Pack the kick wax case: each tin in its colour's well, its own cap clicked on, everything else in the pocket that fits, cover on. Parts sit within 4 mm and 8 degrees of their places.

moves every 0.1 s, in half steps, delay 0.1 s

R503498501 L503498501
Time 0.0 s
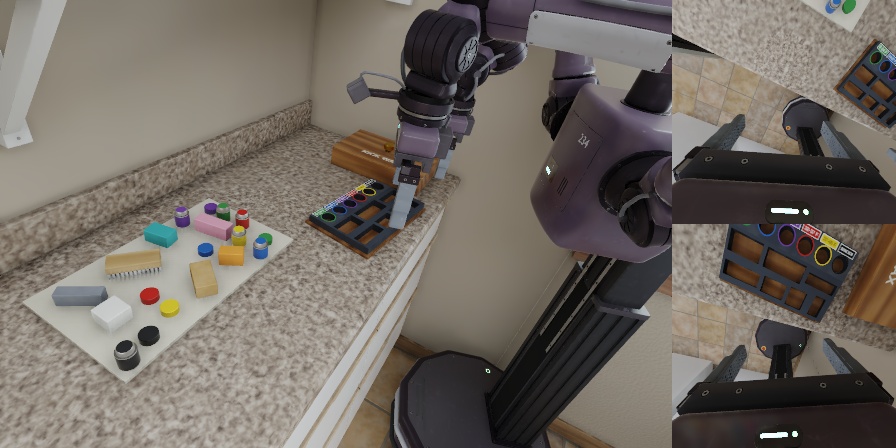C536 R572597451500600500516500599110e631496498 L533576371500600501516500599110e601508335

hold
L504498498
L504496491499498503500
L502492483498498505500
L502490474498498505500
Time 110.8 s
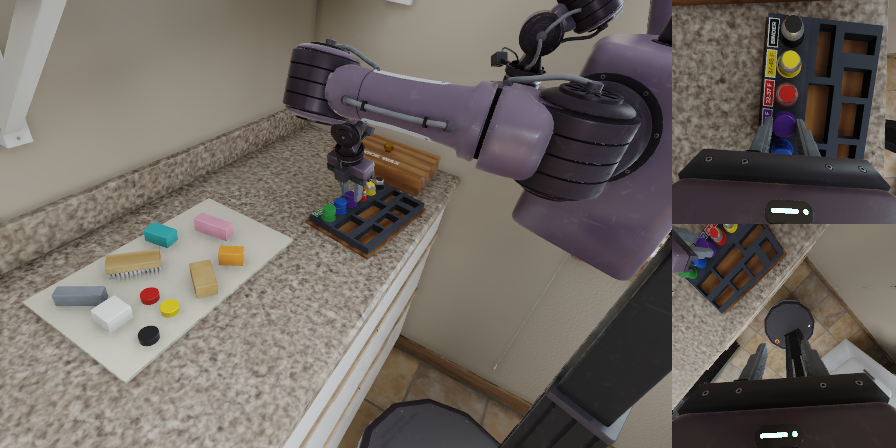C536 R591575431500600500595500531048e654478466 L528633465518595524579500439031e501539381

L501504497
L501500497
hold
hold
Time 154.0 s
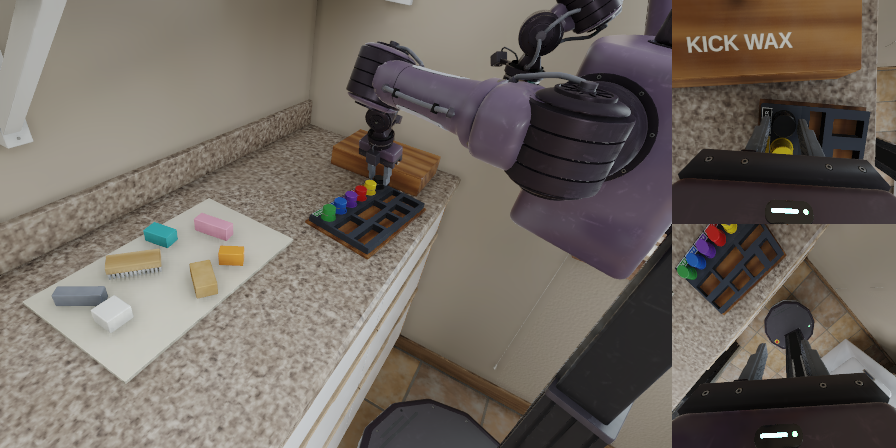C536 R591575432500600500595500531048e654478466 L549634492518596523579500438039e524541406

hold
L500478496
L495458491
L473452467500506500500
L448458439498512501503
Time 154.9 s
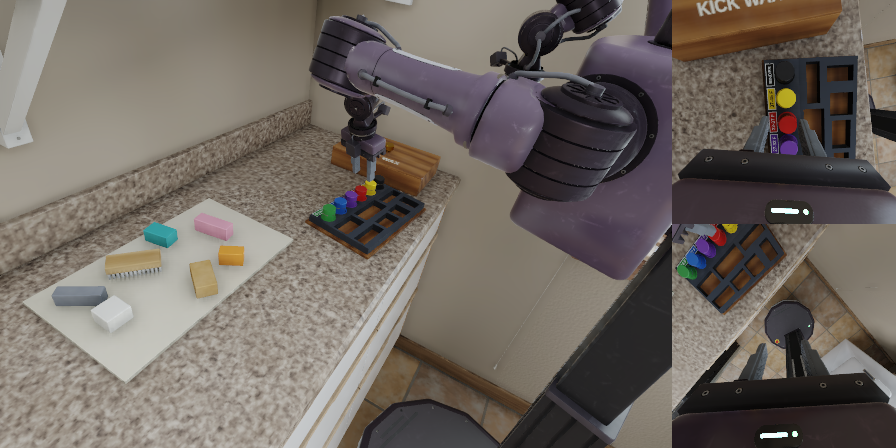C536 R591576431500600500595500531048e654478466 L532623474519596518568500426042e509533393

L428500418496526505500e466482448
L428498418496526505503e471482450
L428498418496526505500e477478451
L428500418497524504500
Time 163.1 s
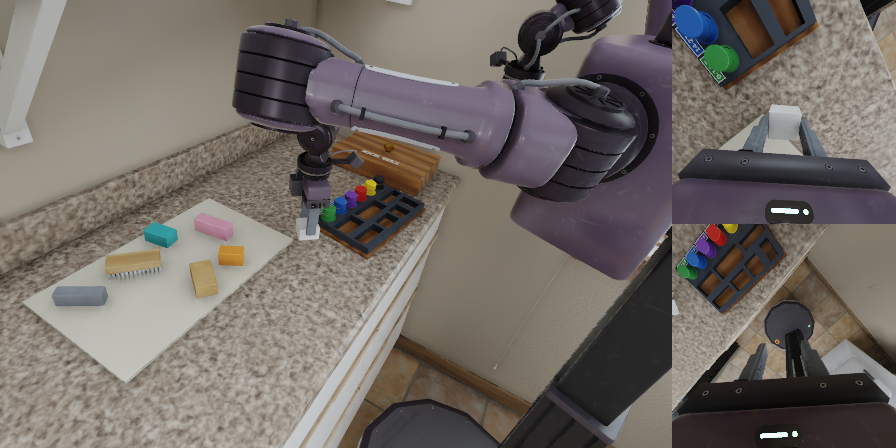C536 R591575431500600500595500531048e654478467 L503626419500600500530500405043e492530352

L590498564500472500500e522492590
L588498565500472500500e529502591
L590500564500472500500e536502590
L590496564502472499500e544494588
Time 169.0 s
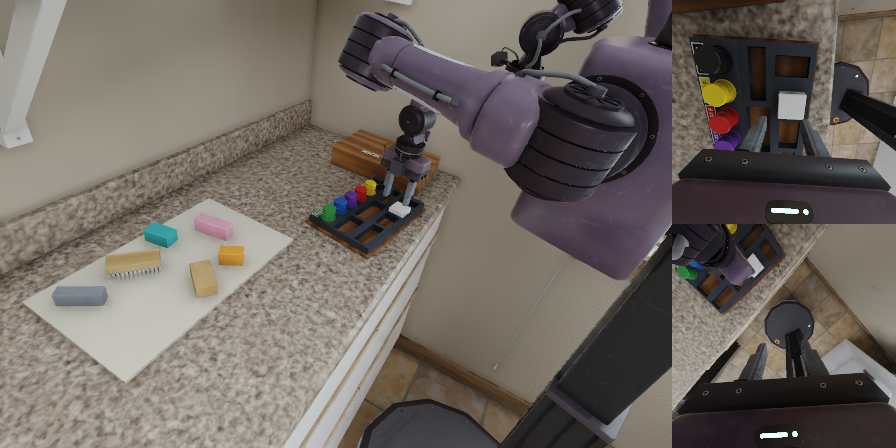C536 R591575432500600500595500531048e654478467 L554628460500600500576500435049e518530401

L399494463500534500500
L400496464500534500500
L403498465500534500500
L403500465500534500500e473482458
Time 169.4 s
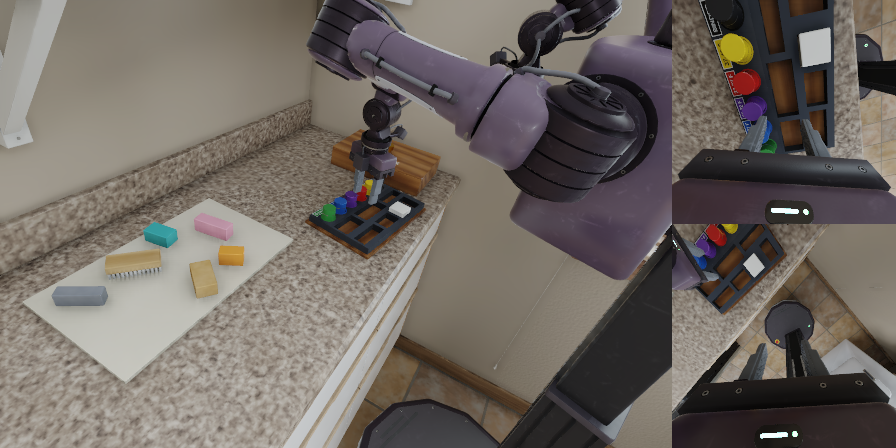C536 R591575432500600500595500531048e654478467 L532626453500600500558500418047e507525389

L402498463500532500500
L400498464501534502500
L400498464501534502500
L401498466500534500497
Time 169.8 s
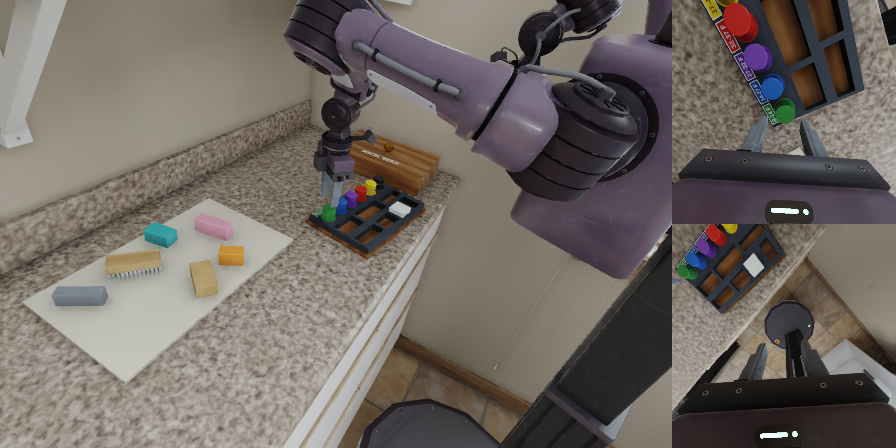C536 R591575431500600500595500531048e654478467 L509626445500600500534500406046e501522379

L403498465498534501497e484512470
L403498465499534503500e485522476
L402500463500534500500e488518477
L403498465500534500500e492518484
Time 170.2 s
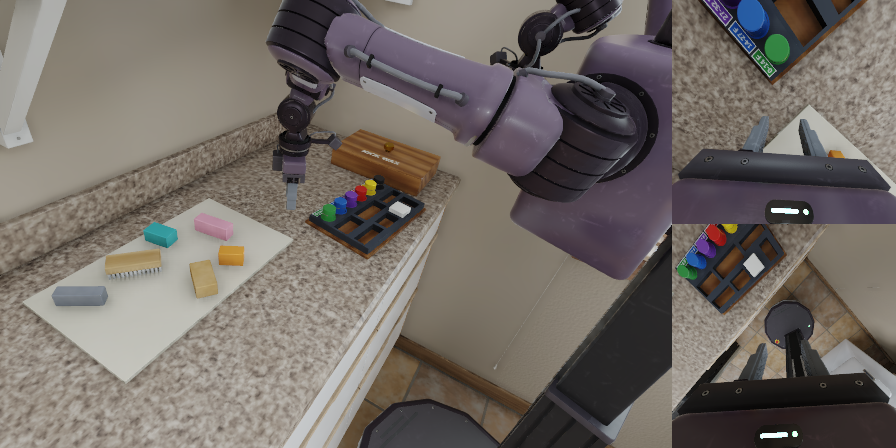C536 R591575431500600500595500531048e654478467 L487626438500600500509500400043e498523371

L403500465501534502500e495522494
L403498465501534502500e499526507
L405502466500532500500e501528515
L412506469500530500500e510534531
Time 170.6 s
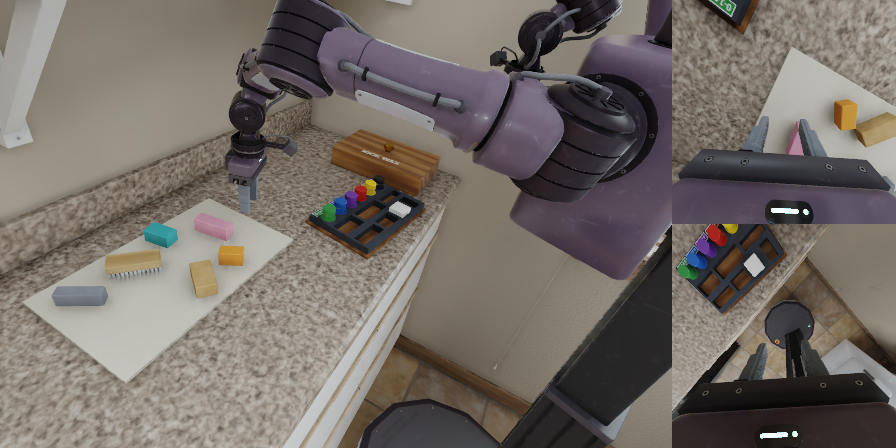C536 R591575431500600500595500531048e654478467 L464626430500600500482500402043e496527368

L436512477499522503500
L463516485499512503500
L486508494
L498500496e505516513
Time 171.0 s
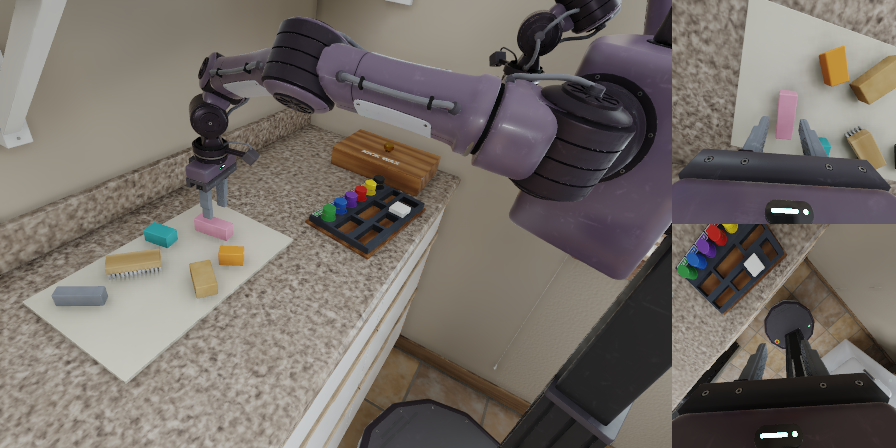C536 R590575431500600500595500531048e654478467 L449629425500600500467500406043e497533373

L504498498e505516509
hold
hold
hold
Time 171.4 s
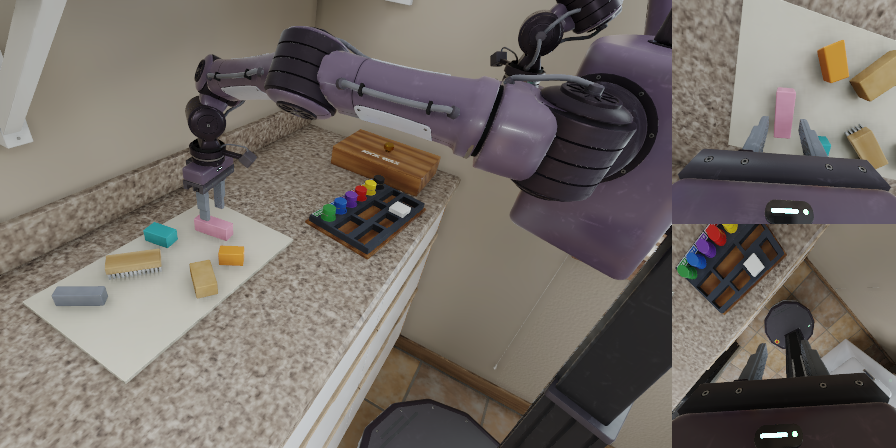C536 R591575431500600500595500531048e654478467 L448630425500600500466500406043e497535373

hold
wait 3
L508496498
hold
hold
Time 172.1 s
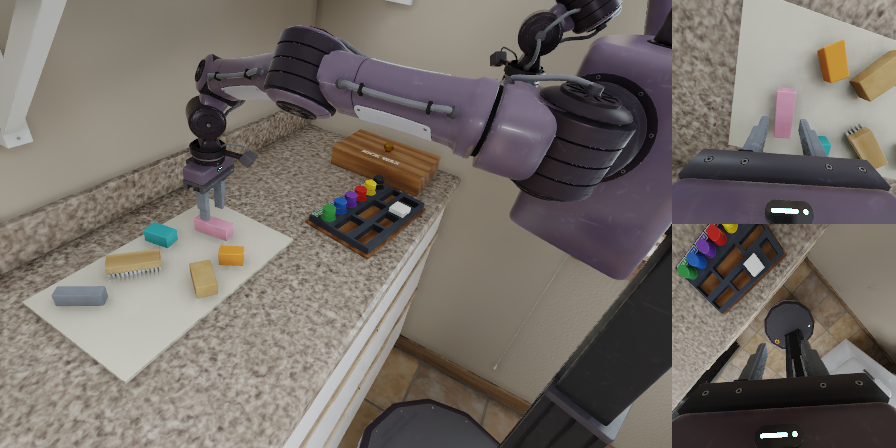C536 R591575431500600500595500531048e654478467 L448629425500600500466500406043e497534373

L506502499
L505516497
L505532497
L505538497
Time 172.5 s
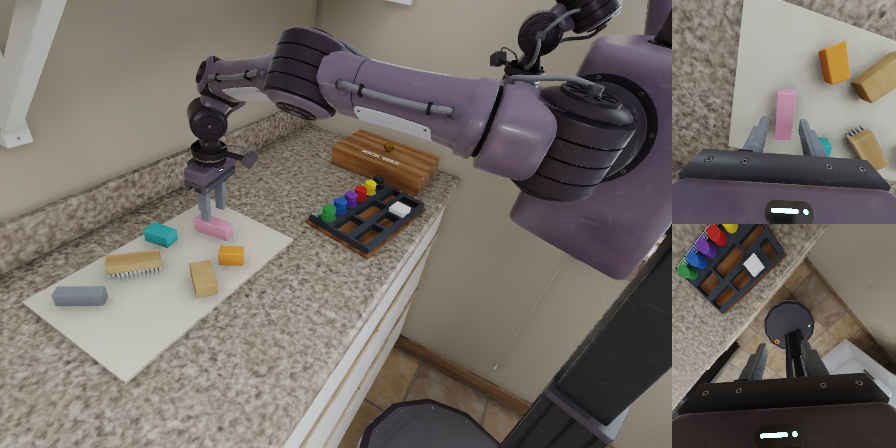C536 R591575431500600500595500531048e654478467 L448631425500600500466500406043e497535373

L504534498
L504518498
L504504498
hold
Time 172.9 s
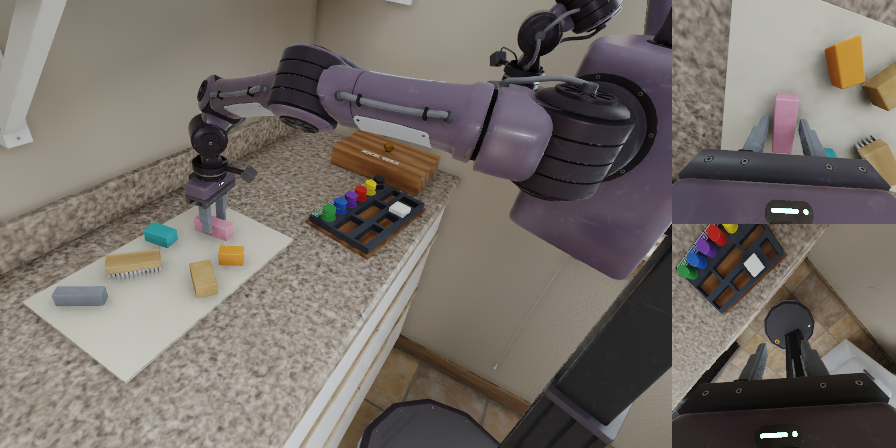C536 R591575431500600500595500531048e654478467 L448638425500600500466500406043e498540375

L505498497500500500460
L505496497500500500460
L504498498500500500460
L504498498
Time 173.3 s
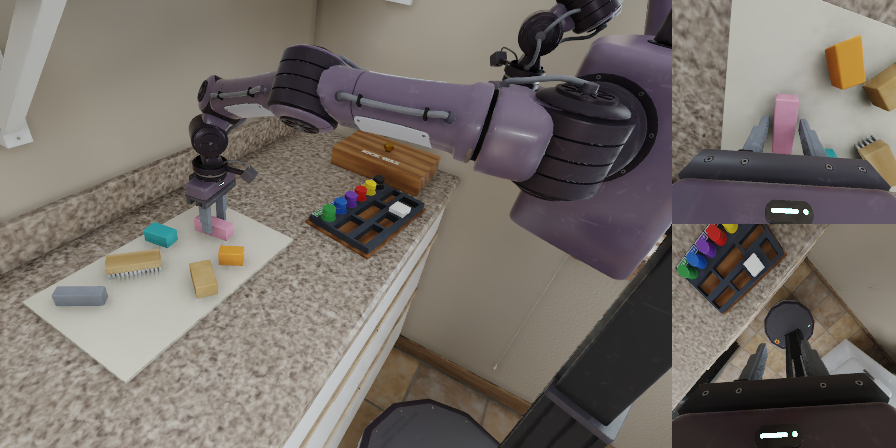C536 R591575431500600500595500531048e654478467 L449638425500600500466500406043e498540375

L505498497500500500460
hold
hold
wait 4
L504478498
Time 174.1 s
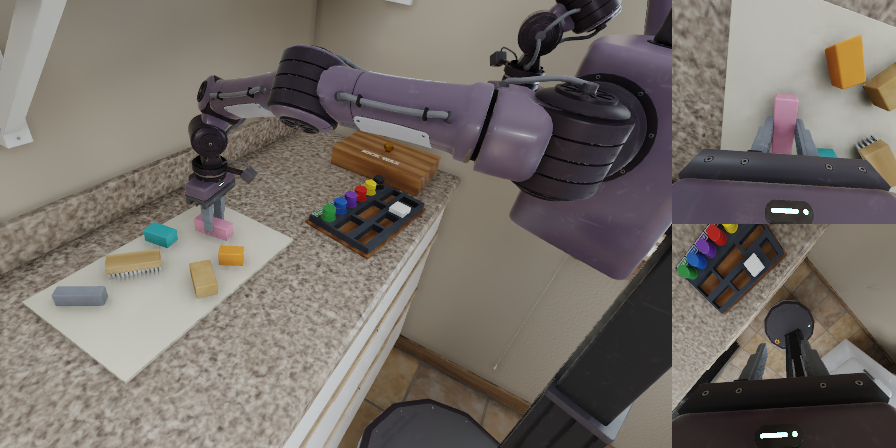C536 R591575431500600500595500531048e654478467 L448638425500600500466500406029e498540375

L511458499
L537446501500492500500
L569448502500484500500
L590464505500472500500
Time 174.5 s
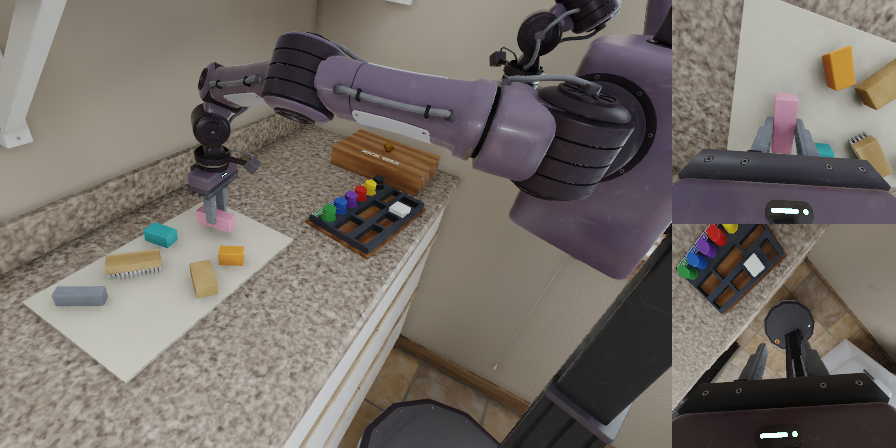C536 R591576431500600500595500531048e654478467 L452631425500600500469500405029e496535370

L601482508500460500500
L605492511500456500500
L605498511499456498500e497502490
L605500511499456498500e500492500
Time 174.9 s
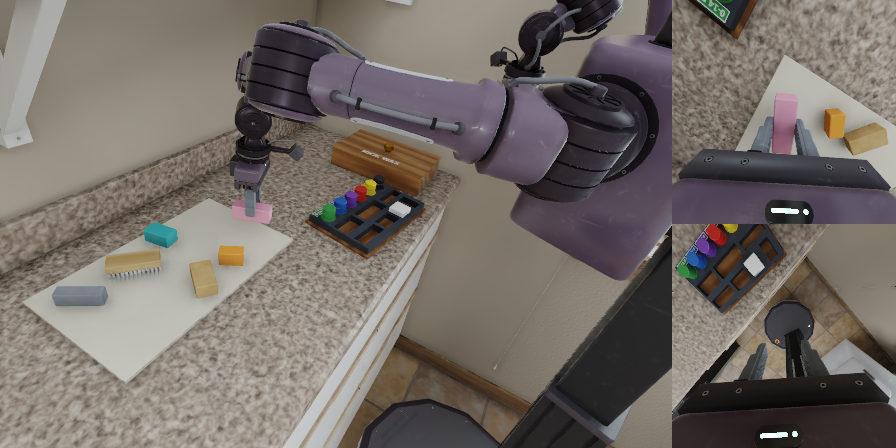C536 R591575431500600500595500531048e654478467 L473626427499600500496500400029e493532360

L605498511500456500500e502492508
L604498509500456500500e504498516
L604496509501456497500e507490526
Re498502501 L606498508499456498500e509496529
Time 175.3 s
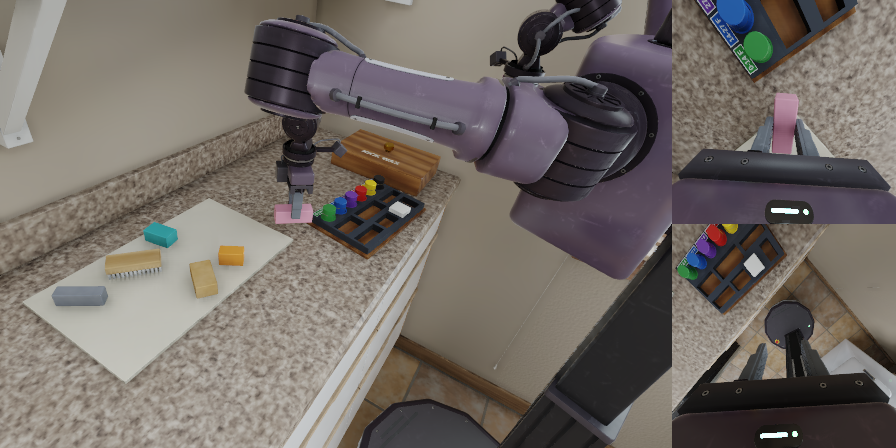C536 R591575431500600500595500531048e654478467 L495626429499600500529500404029e493531360

L605498511500454500500e509504534
L604500509500454500500e512498541
L604500509500456500500e516496548
L601506508500458500500e517510550
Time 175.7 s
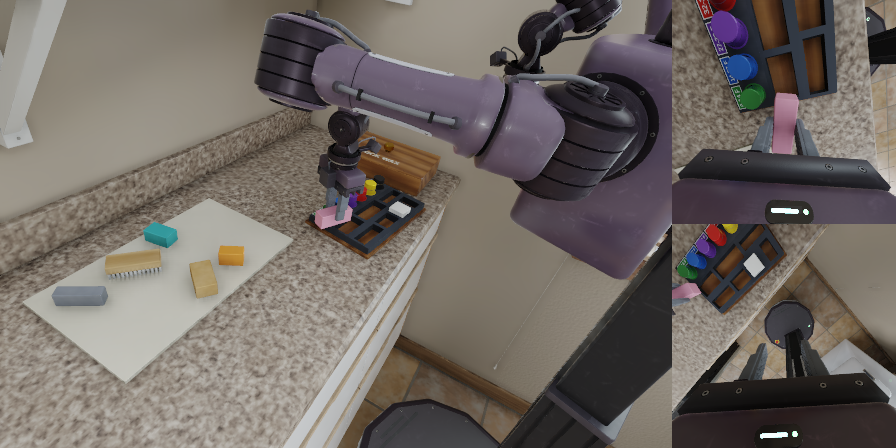C536 R591575431500600500595500531048e654478467 L518626432500600500560500420029e495529367

Re500502500 L592512508499464498500e519520549
L566520506501478497500
L534526500500490500500
L513516500
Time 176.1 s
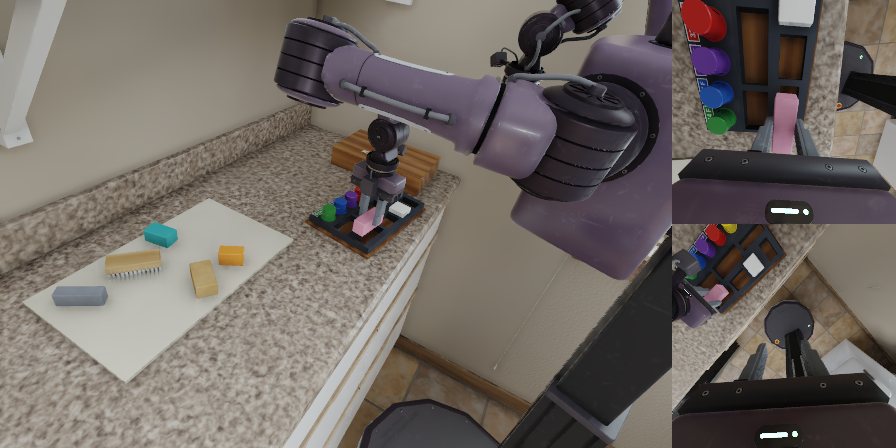C536 R591576432500600500595500531048e654478466 L537630433500600500578500438029e499533377

hold
hold
hold
hold
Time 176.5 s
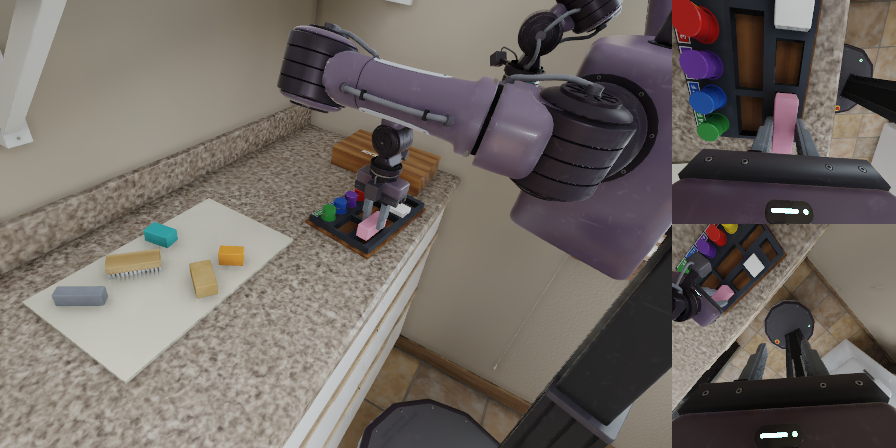C536 R591575431500600500595500531048e654478466 L539632434500600500579500439029e500534379

hold
hold
L499500498
L496500497
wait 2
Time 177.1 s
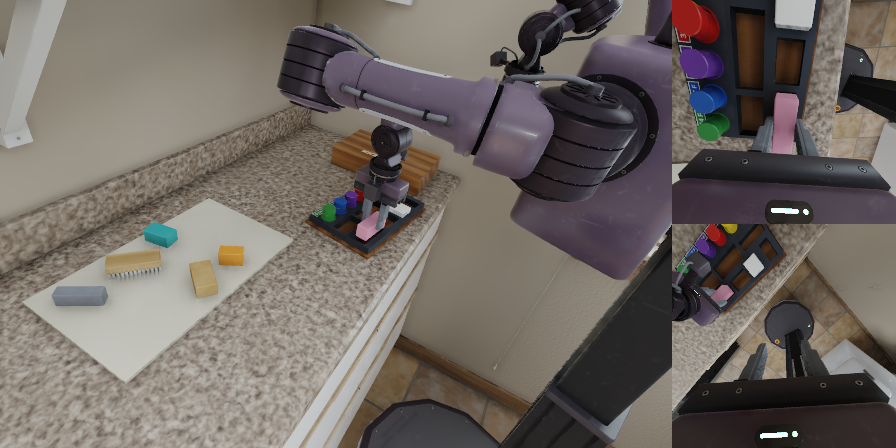C536 R591575431500600500595500531048e654478466 L539632434500600500579500439029e500534379

hold
L504502498
L502506499
L501508497
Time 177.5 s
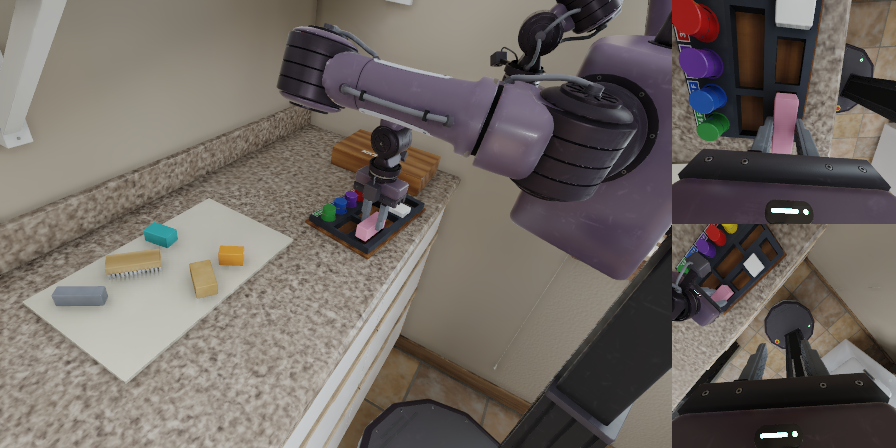C536 R591575431500600500595500531048e654478466 L539633434500600500579500439029e500535379

L501508497
L501508497
L502506499
L502506499
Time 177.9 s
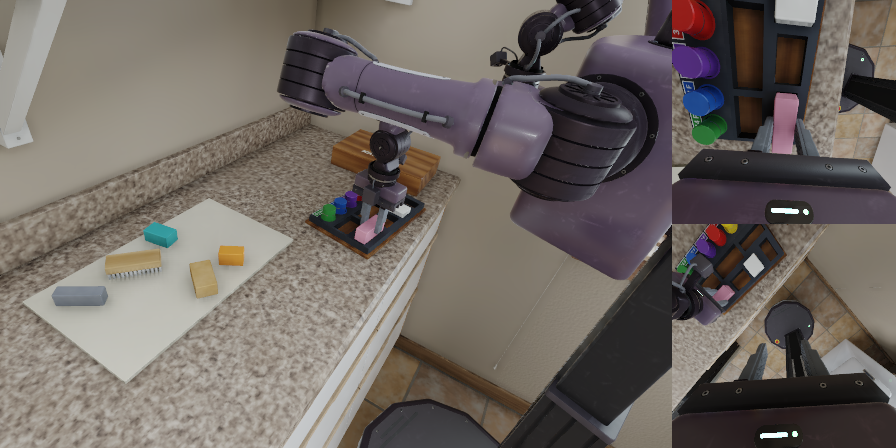C536 R591575431500600500595500531048e654478466 L538635433500600500579500439029e500536379

L502508499
L502508499
L501508497
L501508497
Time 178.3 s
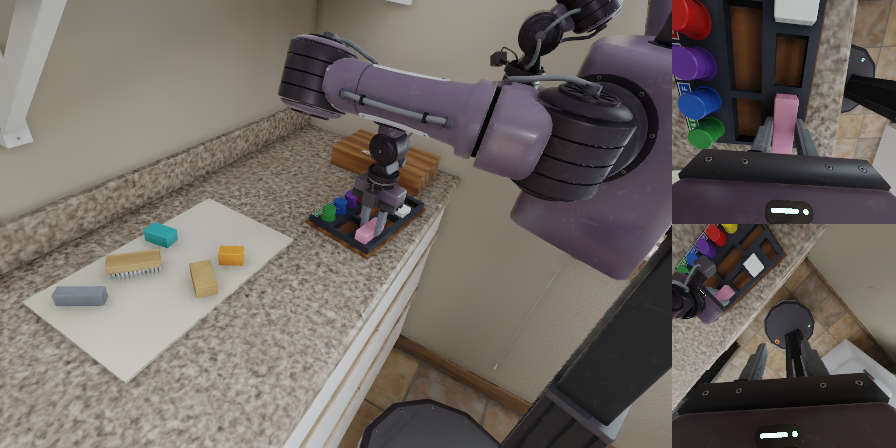C536 R591575431500600500595500531048e654478466 L539637434500600500579500439029e500537379

L501508497
L501506497
hold
hold
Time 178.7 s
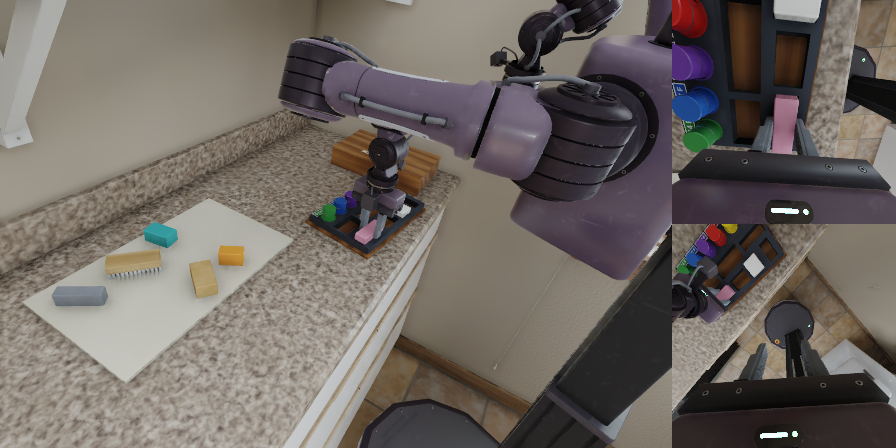C536 R591575431500600500595500531048e654478466 L538638434500600500579500439029e500538379

L502498499
hold
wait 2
L501498497500500500510
L501498497500500500507
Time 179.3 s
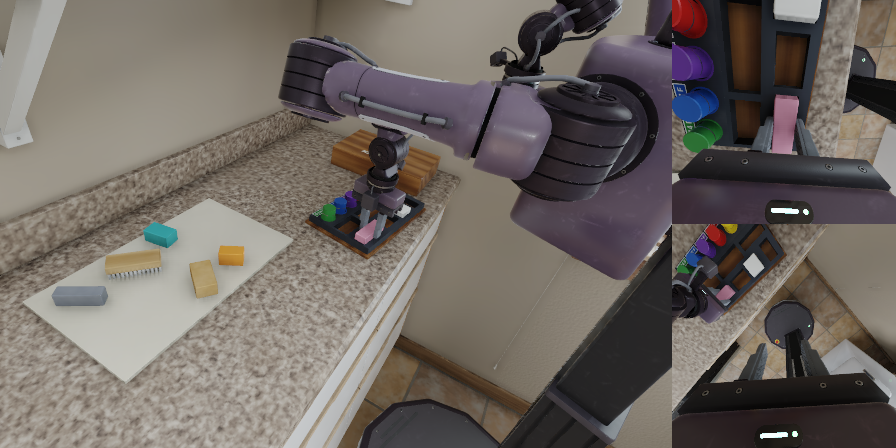C536 R591575431500600500595500531048e654478466 L539638434500600500579500439029e500538379

hold
hold
hold
hold
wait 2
